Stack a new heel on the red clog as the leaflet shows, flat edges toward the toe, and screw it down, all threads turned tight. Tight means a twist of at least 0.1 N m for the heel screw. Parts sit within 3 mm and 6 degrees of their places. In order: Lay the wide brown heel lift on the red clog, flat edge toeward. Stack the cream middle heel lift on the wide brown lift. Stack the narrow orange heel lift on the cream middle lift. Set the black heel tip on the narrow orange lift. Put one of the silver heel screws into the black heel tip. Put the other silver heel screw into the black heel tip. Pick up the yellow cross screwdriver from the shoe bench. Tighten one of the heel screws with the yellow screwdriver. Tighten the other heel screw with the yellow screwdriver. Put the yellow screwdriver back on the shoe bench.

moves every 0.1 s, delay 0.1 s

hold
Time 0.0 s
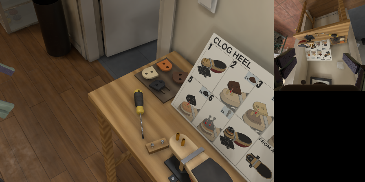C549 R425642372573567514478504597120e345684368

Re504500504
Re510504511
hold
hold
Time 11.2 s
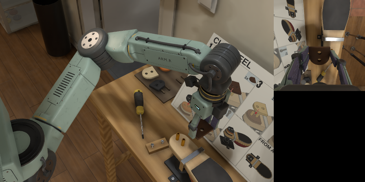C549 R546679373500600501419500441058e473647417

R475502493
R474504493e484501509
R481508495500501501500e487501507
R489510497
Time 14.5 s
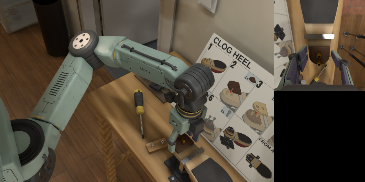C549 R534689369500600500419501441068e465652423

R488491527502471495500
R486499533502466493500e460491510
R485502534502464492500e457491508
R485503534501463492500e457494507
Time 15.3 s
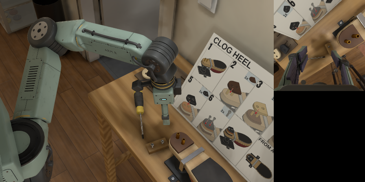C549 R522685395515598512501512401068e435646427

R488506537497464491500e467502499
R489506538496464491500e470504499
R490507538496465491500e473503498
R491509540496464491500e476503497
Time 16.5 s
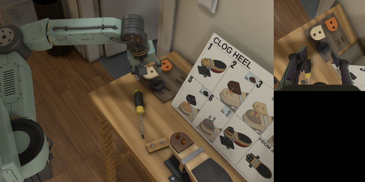C549 R510697447521594527597476509068e408652426

R498506522498481495500e499501500
R499503512499490497500
R500501504500497499500
hold
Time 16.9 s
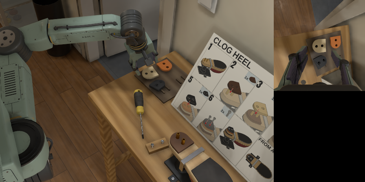C549 R508700457520593529587469538068e407653426

hold
R500500499
hold
R500499499
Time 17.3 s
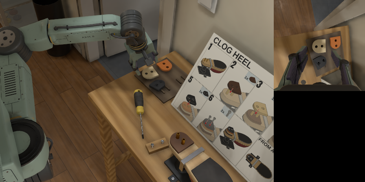C549 R508700457520593530587469538068e407653426

hold
R500500499
hold
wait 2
R502505503495500503500
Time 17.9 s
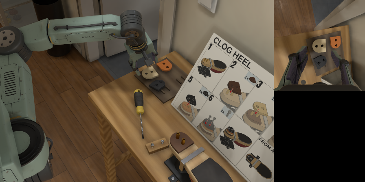C549 R508699457520593530587469538068e407653426

R505511507489499507500
R507517510485499511500
R508519510483500512500
R507519508486500510500
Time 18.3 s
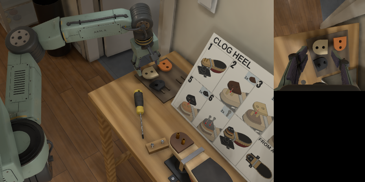C549 R511705460509599513589486543068e416655429

R505519506490500507500e526508504
R502517503496500504500
R500515501499500501482
R500510500
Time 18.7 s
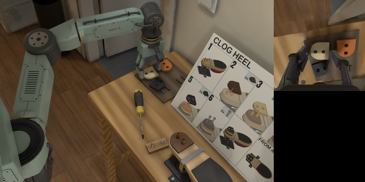C549 R512713462500600500590500543068e428659431

hold
hold
hold
hold
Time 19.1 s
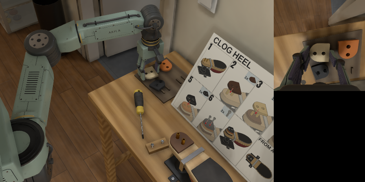C549 R512714462500600500590500543054e428661432

R500500500500500500493
R500500500500500500504
hold
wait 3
R500488498
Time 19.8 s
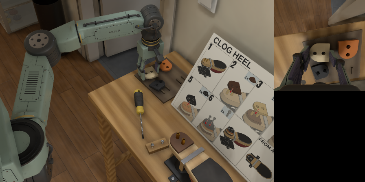C549 R512714462500600500590500543054e428661432

R501476493501503499500
R505471478503510497500e493485496
R508474462505517495500e486485495
R510475453507520494500e485486495
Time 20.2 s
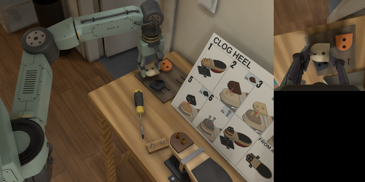C549 R513706458503600502593497537054e426657431

R510475451507522494500e488489496
R511475448508523494500e493488496
R511476449507522495500e498488496
R511477447507523498500e506487496
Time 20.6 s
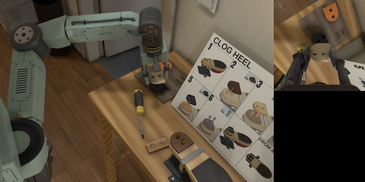C549 R518695437514598512599486505054e421651428

R511480448506523501500e514487496
R511483447504523503500e522487496
R511484445502523505500e529487495
R511486445500523508500e534488495
